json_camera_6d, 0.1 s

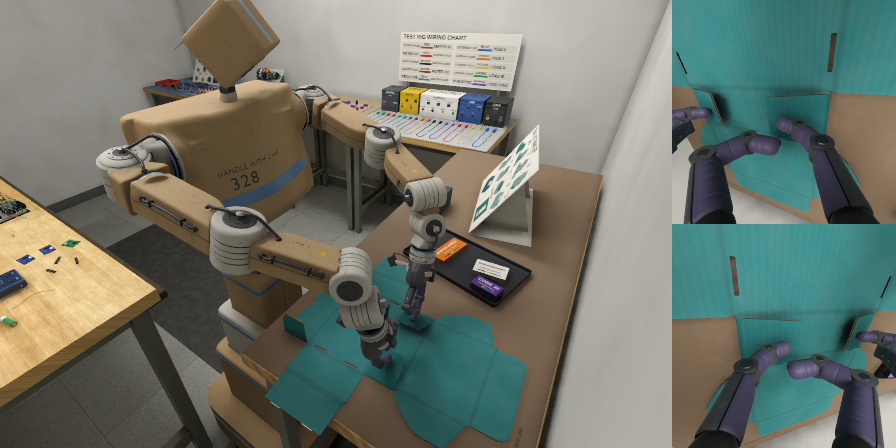R 114 294 789, 30 64 71, 48 -74 46, 0, tips 0 1 146, 0 11 108. L 191 228 882, -9 97 25, 56 -16 81, 0, tips 0 0 146, 0 -12 108. Base. Camera 719, -5 -83 -55
{"right": {"position": [0.114, 0.294, 0.789], "rotation": [-0.823, -0.208, 0.528, 0.484, -0.743, 0.462], "gripper": 0.000, "thumb": [0.000, 0.001, 0.146], "index": [0.000, 0.011, 0.108]}, "left": {"position": [0.191, 0.228, 0.882], "rotation": [-0.824, -0.208, 0.527, 0.560, -0.158, 0.814], "gripper": 0.000, "thumb": [0.000, 0.000, 0.146], "index": [0.000, -0.012, 0.108]}, "base": [0.000, 0.000, 0.000]}

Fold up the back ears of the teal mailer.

{"right": {"position": [0.119, 0.301, 0.799], "rotation": [-0.822, -0.205, 0.531, 0.484, -0.743, 0.463], "gripper": 0.000, "thumb": [0.000, -0.004, 0.148], "index": [0.000, 0.011, 0.108]}, "left": {"position": [0.188, 0.240, 0.884], "rotation": [-0.825, -0.202, 0.528, 0.560, -0.158, 0.813], "gripper": 0.000, "thumb": [0.000, 0.004, 0.149], "index": [0.000, -0.012, 0.108]}, "base": [0.000, 0.000, 0.000]}
